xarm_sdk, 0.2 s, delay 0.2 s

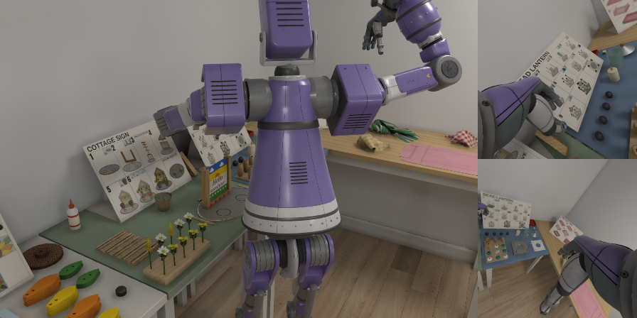R 301 -383 588, 0 0 -100, 100 0 0, 96, tips 15 -12 123, 21 106 124, 4 106 125, -13 107 122. L 608 147 195, 14 5 -99, -97 -18 -15, 33, tips 15 -23 124, 23 -71 125, 6 -71 126, -10 -40 66. Base. Camera -1110 313 799, 91 -14 -39, -15 -99 0
right.set_servo_cartesian([301.0, -383.2, 588.1, 180.0, 0.0, 90.0])
right.set_gripper_position(850)
right.move_thumb(15.0, -12.0, 123.1)
right.move_index(21.1, 105.7, 124.2)
right.move_middle(4.0, 106.3, 125.3)
right.move_ring(-12.5, 106.7, 121.6)
left.set_servo_cartesian([607.9, 146.5, 194.9, -171.4, 1.4, -79.6])
left.set_gripper_position(289)
left.move_thumb(14.6, -23.3, 124.2)
left.move_index(23.3, -70.6, 125.3)
left.move_middle(6.0, -71.2, 125.6)
left.move_ring(-10.1, -40.4, 66.2)
base.move(0.0, 0.0, 0.0)

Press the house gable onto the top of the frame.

right.set_servo_cartesian([300.9, -383.2, 588.1, 180.0, 0.0, 90.0])
left.set_servo_cartesian([607.7, 199.6, 184.6, -174.5, 9.6, -95.6])
left.set_gripper_position(291)
left.move_thumb(14.7, -23.7, 124.2)
left.move_index(23.3, -70.7, 125.3)
left.move_ring(-10.1, -40.4, 66.3)
base.move(0.1, 0.0, 0.0)
